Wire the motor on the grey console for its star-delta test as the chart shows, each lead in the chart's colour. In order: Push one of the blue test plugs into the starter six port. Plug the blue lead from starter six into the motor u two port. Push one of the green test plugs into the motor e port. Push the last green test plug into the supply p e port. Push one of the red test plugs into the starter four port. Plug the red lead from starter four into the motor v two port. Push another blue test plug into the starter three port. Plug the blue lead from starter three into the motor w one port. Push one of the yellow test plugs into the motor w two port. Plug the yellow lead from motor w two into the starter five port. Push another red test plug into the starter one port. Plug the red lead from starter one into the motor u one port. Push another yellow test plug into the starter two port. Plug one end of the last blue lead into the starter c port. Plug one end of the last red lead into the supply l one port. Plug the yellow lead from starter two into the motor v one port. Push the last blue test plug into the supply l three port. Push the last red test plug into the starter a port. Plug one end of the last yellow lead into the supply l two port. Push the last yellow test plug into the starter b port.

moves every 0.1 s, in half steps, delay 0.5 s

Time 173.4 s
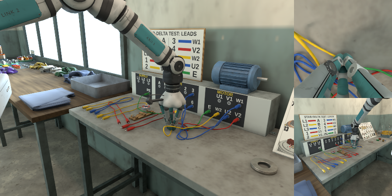C518 R524600455500600500556500583003t500491651i509497652m507508652r494508652l491497652e451480414

hold
hold
hold
hold
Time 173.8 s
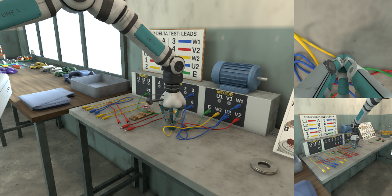C518 R524600455500600500556500583001t500492650i508498651m506508652r495507651l491497651e451480414

R496500495
R495492494499502502500
R495476497i473508484l527508484
R497460498
R499460497
R499470497
R499482497
hold
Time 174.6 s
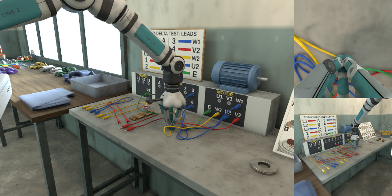C518 R524599455499600499557501582001t500493650i508498651m506508652r495507651l491498651e450479414

hold
hold
hold
hold
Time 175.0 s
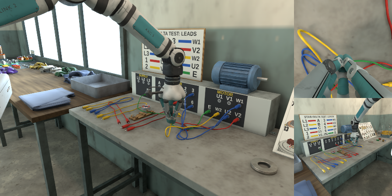C518 R524592455499600500557501582001t500493650i508498651m506508652r495507651l491498651e449475413

hold
hold
hold
hold
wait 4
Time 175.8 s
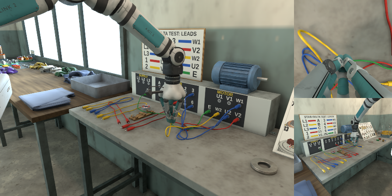C518 R524592455499600499557501583001t500493650i508498651m506508652r495507651l491498651e449474413

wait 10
R505508496t500522487i470509482m481474481r518475482l529509482
R511516491t500523486i469510480m480473480r519473480l531510480
R515524489i468510480m480472479
R515528489t500523485m480472479r519473480l532510479
R507528493
R501522496
R499512497
Rt500523486
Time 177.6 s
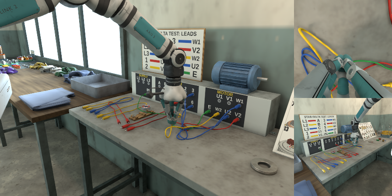C518 R525594454499600499556501583001t500493650i508498651m506508651r495507651l491498651e450476413

hold
hold
hold
hold
